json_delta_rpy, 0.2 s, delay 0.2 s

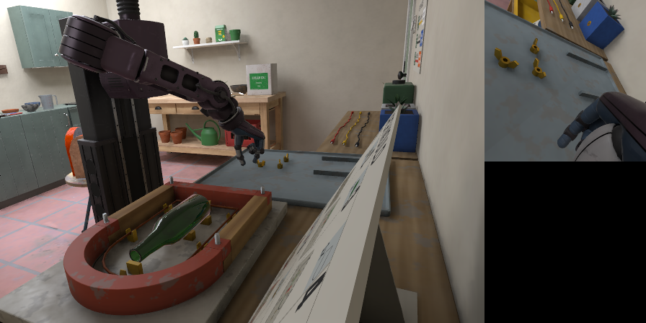R 482 -27 83, -3 0 -100, 47 88 -1, 12, tips 13 21 104, 13 55 105, 6 37 62, -9 34 55, -18 33 50. Base. Camera 919 -683 321, -55 78 -29, 83 56 -6

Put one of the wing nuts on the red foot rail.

{"arm": {"position": {"x": 0.0, "y": 46.0, "z": -3.4}, "rotation": {"roll": 0.1, "pitch": -0.6, "yaw": -14.4}, "grip": 0.20}}
